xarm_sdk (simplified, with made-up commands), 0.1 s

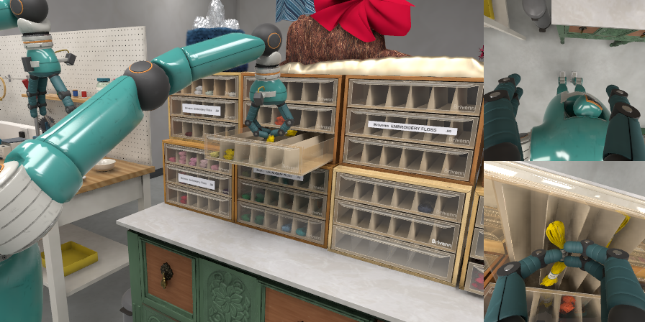R 616 -315 1223, 18 4 -98, -27 96 -1, 2, tips 0 -12 129, 12 8 131, -12 6 130. L 299 89 1281, 13 0 -99, 0 -100 0, 126, tips 0 75 145, 12 -74 147, -12 -74 147. Camera -201 -775 1391, 81 54 -24, 56 -83 1
right.set_servo_cartesian([616.5, -314.8, 1222.5, -179.2, 10.7, -164.4])
right.set_gripper_position(10)
right.move_thumb(0.0, -11.6, 129.5)
right.move_index(11.5, 7.5, 131.2)
right.move_middle(-11.5, 6.5, 130.4)
left.set_servo_cartesian([298.8, 89.5, 1281.4, -179.9, -7.7, 0.0])
left.set_gripper_position(850)
left.move_thumb(0.0, 75.1, 145.4)
left.move_index(11.5, -74.1, 146.5)
left.move_middle(-11.5, -74.1, 146.5)

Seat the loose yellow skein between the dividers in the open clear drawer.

right.set_servo_cartesian([616.5, -314.7, 1222.6, -179.2, 10.7, -164.4])
right.set_gripper_position(0)
right.move_thumb(0.0, -10.8, 129.2)
right.move_index(11.5, 6.0, 129.7)
right.move_middle(-11.5, 5.8, 130.0)
left.set_servo_cartesian([299.0, 89.5, 1281.3, -179.9, -7.6, 0.0])
